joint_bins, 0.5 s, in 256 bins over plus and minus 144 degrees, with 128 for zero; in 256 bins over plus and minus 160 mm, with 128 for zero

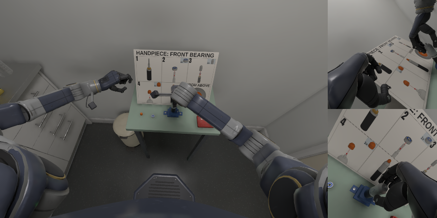R joints 23 40 -74 96 9 -84 55, 498 -29 119, 0 1 -100, 100 3 0, 29, tips 15 25 124, 21 69 126, 4 69 125, -12 70 122, -28 72 109. L joints 61 73 -119 67 14 49 53, 559 201 162, 37 -60 -71, -37 60 -71, 16, tips 17 -25 106, 17 -69 108, 6 -43 75, -10 -40 66, -22 -39 59. Torso joints 697. Base. Head 3 58. Camera 102 5 693, 52 2 -85, 5 -100 0

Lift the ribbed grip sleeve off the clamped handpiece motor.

104 132 144 111 120 103 167 65 128 131 128 128 123 128 128 125 128 128 124 128 128 124 128 128 128 128 128 128 128 128 43 128 128 128 128 128 128 128 128 128 128 128 128 128 128 128 128 128 128 128 128 128
